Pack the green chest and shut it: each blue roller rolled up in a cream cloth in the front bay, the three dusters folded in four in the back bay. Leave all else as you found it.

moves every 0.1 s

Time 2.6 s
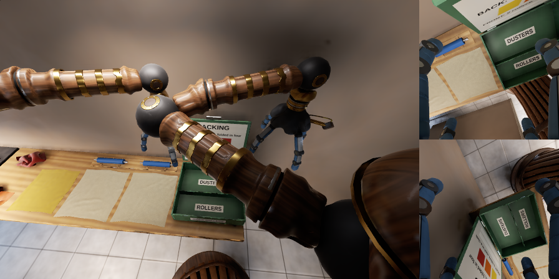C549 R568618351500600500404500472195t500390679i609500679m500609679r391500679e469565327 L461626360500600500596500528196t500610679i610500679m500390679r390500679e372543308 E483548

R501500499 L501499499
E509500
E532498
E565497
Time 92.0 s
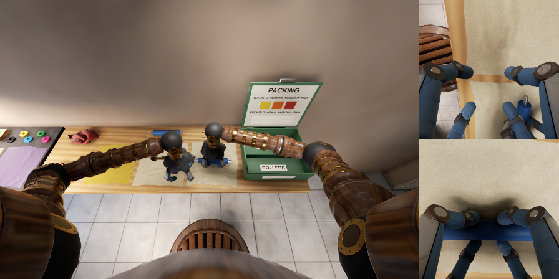C557 R506709354500600500570500429052t500463677i535498677m498535676r466501676e604631318 L465696331500600500430500571080t500549679i550500679m500450679r450500679e368628295 E500556

Rt500499500i501500500m500501500r499500500
Rt500498500i502501500m501502500r498500500
hold
Rt500498500i502501500m501502500r498499500
Rt500497500i504501500m501504500r497499500
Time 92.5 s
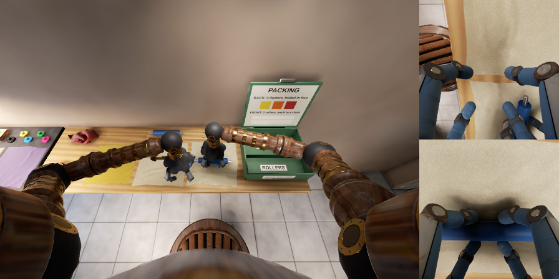C557 R506709354500600500570500429056t500460677i536499677m499536676r464500676e604631318 L465696331500600500430500571080t500549679i550500679m500450679r450500679e368628295 E500556

Rt500498500m501504500
Ri502500500
Rt500498500i504500500m500504500r496500500
Rt500496501i506500502m500506502r493500502
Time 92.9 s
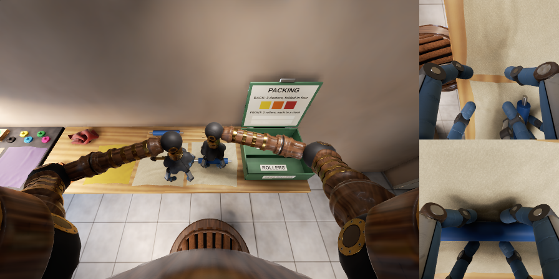C557 R506710354500600500570500429063t500458677i540499677m500541676r460500676e604631318 L465696331500600500430500571080t500549679i550500679m500450679r450500679e368628295 E500556

Rt500495501i507500502m500506502r493500502
Rt500496501m500505502r494500502
R501499499t500496501i505501501m500505501r495500501
R501495499t500497501r496500501
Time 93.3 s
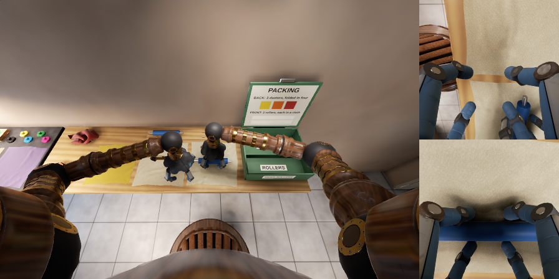C557 R506709353500600500570500429075t500453678i547500679m500547679r453500678e604631318 L465696331500600500430500571080t500549679i550500679m500450679r450500679e368628295 E500556

R501490499t500497500i504500500m500504500r496500500
R500485499t500497500i503500500r497500500
R500482499i503500500m500503500r497500500
R501483499t500497500i503500500r497500500
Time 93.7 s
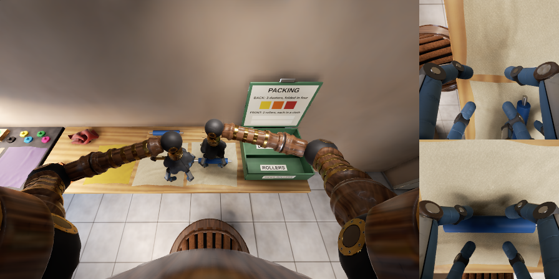C557 R506703353500600500570500429082t500449679i551500679m500551679r449500679e605629319 L465696331500600500430500571080t500549679i550500679m500450679r450500679e368628295 E500556

R501486499i502500500
R500492499
R500497499
hold
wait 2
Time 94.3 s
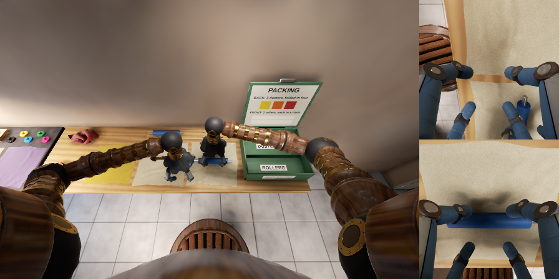C557 R506700353500600500570500429084t500447679i552500679m500552679r448500679e605628320 L465696331500600500430500571080t500549679i550500679m500450679r450500679e368628295 E500556

R508499491t500499500i501500500m500502500r499500500e507504493 L505500499t500502500i502500500m500498500r498500500
R516499482t500497500i503500500m500504500r497500500 L510501499
R522498476t500498500 L514502499t500504500i503500500m500497500r496500500
R525498474t500497500i503500500m500503500r497500500 L516503499t500502500i501500500m500499500r499500500
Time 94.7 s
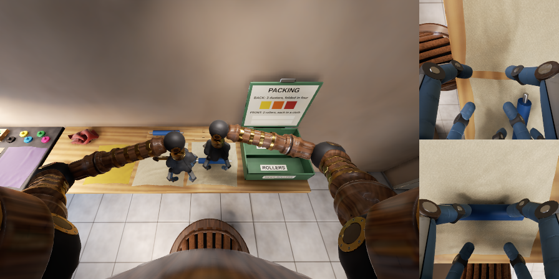C557 R512700347500600500570500429090t500445679i554500679m500555679r446500679e611629315 L469696331500600500430500571084t500552679i552500679m500448679r448500679e371629297 E500556

R526499474 L517504500t500504500i504500500m500496500r496500500
R524499475t500497500i503500500m500503500r497500500 L517504500t500501500i502500500m500498500r499500500
R520499478r498500500e519501483 L516505500t500504500i505500500m500495500r495500500
R516500482r498500500 L514506500t500501500i501500500m500499500r498500500
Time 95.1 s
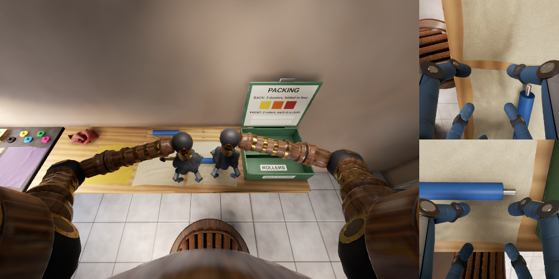C557 R522699337500600500570501429095t500442679i557500679m500557679r443500679e622629307 L476698332500600500430500571090t500555679i555500679m500445679r445500679e377632301 E500556

R511503487 L513507499t500504500i503500500m500497500r496500500
R508505491t500499500i501500500m500501500r498500500 L513508499t500502500r499500500
R506508492r499500500 L513509499t500503500i503500500m500497500r498500500
R505510493t500498500i502500500m500502500r498500500 L512510500
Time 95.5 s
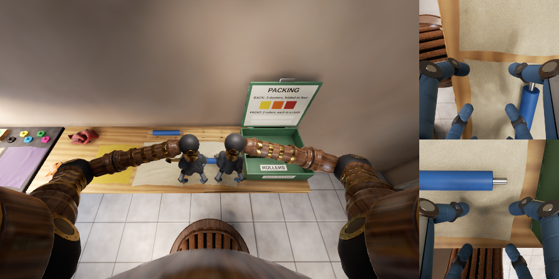C557 R526702332500600500570500429097t500441679i558500679m500558679r441500679e626629303 L482702332499600499430500571097t500558679i558500679m500442679r442500679e382635303 E500556

R503511494r499500500 L510509499r498500500
R502509496 L507507499
L503504499
R500501499
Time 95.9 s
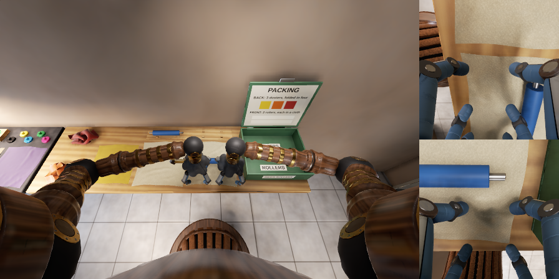C557 R527706331500600500570500429100t500440679i560500679m500560679r441500679e626630301 L485706332500600500430500571099t500559679i559500679m500441679r441500679e385637304 E500556

hold
hold
R500502499 L500502499
R500504499 L499504499
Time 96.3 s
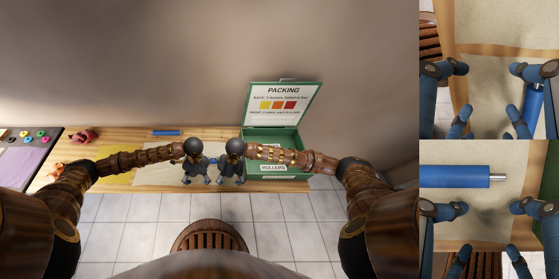C557 R527706331500600500570500429100t500440679i560500679m500560679r441500679e626630301 L485706332500600500430500571099t500559679i559500679m500441679r441500679e385637304 E500556

R499506500 L499506500
R499508500 L499507500
R499508500 L499508500
R499507500 L499508500
